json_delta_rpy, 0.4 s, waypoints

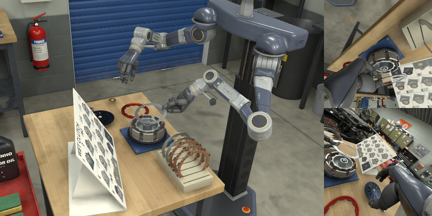R 512 -206 186, 26 17 -95, 79 52 31, 60, tips 15 10 125, 24 84 125, 6 84 126, -10 40 66, -22 39 59. L 468 37 150, 98 -20 -3, 8 27 96, 0, tips 15 -42 124, 18 -53 125, 7 -45 63, -10 -43 56, -22 -42 51. Base. Camera 1232 1084 950, -49 -69 -53, -83 55 5

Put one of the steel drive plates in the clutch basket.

{"right": {"thumb": {"thumb_x": 0.1, "thumb_y": -0.2, "thumb_z": 0.0}, "index": {"index_x": 0.0, "index_y": 0.2, "index_z": 0.0}, "middle": {"middle_x": 0.0, "middle_y": 0.2, "middle_z": 0.0}, "ring": {"ring_x": 0.0, "ring_y": 0.2, "ring_z": -0.4}, "little": {"little_x": 0.1, "little_y": 0.0, "little_z": 0.0}}, "left": {"position": {"x": 0.9, "y": -17.7, "z": -36.5}, "rotation": {"roll": 7.2, "pitch": -6.1, "yaw": -5.1}, "thumb": {"thumb_x": 3.6, "thumb_y": -20.1, "thumb_z": -9.0}, "index": {"index_x": 2.7, "index_y": 19.9, "index_z": -9.4}, "middle": {"middle_x": 0.0, "middle_y": 0.5, "middle_z": 0.0}, "ring": {"ring_x": -0.2, "ring_y": 0.5, "ring_z": -0.3}, "little": {"little_x": 0.4, "little_y": 0.1, "little_z": 0.3}}, "base": {"forward": 0.1, "left": 0.1, "turn_left": 0.0}}
